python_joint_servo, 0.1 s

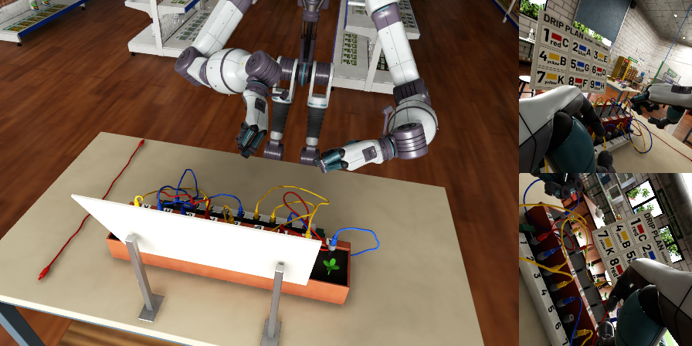R joints 55 25 -46 104 5 -81 16, 787 -102 206, 36 -40 -84, 90 39 20, 9, tips 25 38 133, 26 79 135, 9 55 93. L joints 44 29 -19 81 96 -64 -3, 751 124 199, -22 -82 -53, -90 38 -21, 13, tips 24 -35 133, 26 -81 136, 9 -54 92. Torso joints 552. Base. Camera 1589 101 861, -74 -13 -66, -21 98 4
right.servo_j([0.951, 0.444, -0.810, 1.819, 0.079, -1.409, 0.285])
right.gripper.move(0.009)
right.move_thumb(0.025, 0.038, 0.133)
right.move_index(0.026, 0.079, 0.135)
right.move_middle(0.009, 0.055, 0.093)
left.servo_j([0.760, 0.500, -0.328, 1.420, 1.679, -1.111, -0.048])
left.gripper.move(0.013)
left.move_thumb(0.024, -0.035, 0.133)
left.move_index(0.026, -0.081, 0.136)
left.move_middle(0.009, -0.054, 0.092)
torso.move(0.552)
base.move(0.000, 0.000, 0.000)

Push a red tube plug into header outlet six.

right.servo_j([0.889, 0.459, -0.777, 1.929, -0.010, -1.562, 0.409])
right.move_thumb(0.025, 0.037, 0.133)
right.move_middle(0.009, 0.054, 0.093)
left.servo_j([0.753, 0.530, -0.332, 1.509, 1.662, -1.131, -0.111])
left.move_thumb(0.025, -0.035, 0.133)
left.move_index(0.026, -0.082, 0.135)
